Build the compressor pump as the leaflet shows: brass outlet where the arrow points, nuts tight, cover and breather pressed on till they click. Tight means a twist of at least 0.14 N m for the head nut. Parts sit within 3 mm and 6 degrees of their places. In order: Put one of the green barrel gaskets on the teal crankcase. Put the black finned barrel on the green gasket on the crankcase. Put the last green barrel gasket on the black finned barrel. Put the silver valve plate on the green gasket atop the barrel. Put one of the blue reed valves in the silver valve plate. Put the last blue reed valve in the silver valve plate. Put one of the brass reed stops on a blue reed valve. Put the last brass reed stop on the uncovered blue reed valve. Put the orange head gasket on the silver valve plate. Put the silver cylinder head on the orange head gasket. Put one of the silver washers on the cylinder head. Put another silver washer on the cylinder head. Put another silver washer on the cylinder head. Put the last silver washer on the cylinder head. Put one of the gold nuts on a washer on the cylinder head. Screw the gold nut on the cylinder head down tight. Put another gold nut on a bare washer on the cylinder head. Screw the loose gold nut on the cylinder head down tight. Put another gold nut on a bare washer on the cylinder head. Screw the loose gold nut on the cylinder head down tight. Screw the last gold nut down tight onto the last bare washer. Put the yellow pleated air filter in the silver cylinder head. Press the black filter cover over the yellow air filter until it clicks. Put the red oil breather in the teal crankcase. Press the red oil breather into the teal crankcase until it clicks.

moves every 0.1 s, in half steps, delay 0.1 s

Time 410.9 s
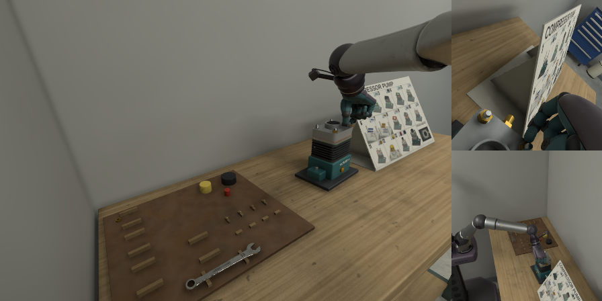C523 R594562418500600500579500561002t516534607i519558609m507546563r489543556l478542551e581501310

hold
hold
Rt503514492i503486491
Rt499500500i500499500
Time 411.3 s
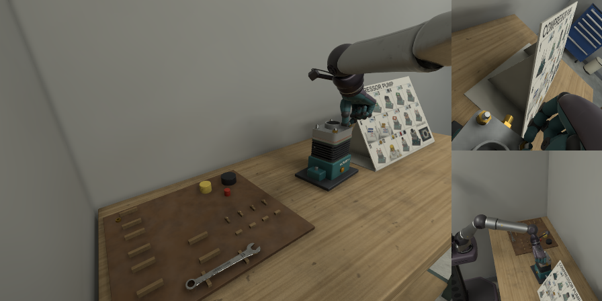C523 R594562418500600500581500559002t517534607i519558609m507546563r489543556l478542551e580501310

Rt500498500i500502500
Rt500495501i500504500
Rt500495500i500505500
Rt500497500i500505500m500499502r500499501l500499501
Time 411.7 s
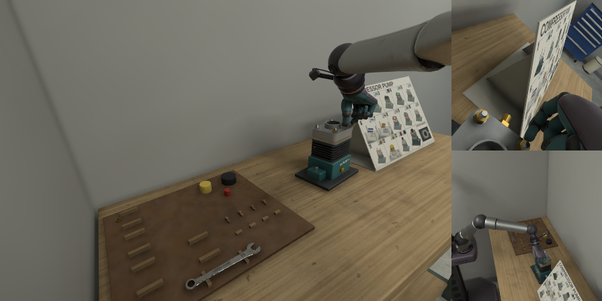C523 R595562417500600500581500559008t517530607i518561609m507546563r489543556l478542551e580501310

Rt501500499i500503499m500499505r501497503l500500503
Ri500501499m500500506r500498506l500499504
Rm499500506r500499505l501498505
Rt500501500m499500505
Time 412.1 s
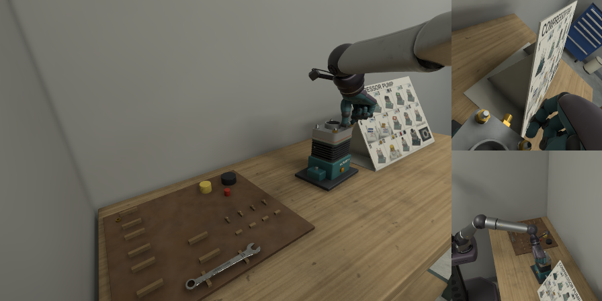C523 R594562418500600500581500559009t517530606i518564608m507545568r490540560l478541554e580501310

Ri500499500m500499505r500500502
R500498498r500500502l500500502
Rr500500502
Rr500500502
R500498498r500500502l501500501
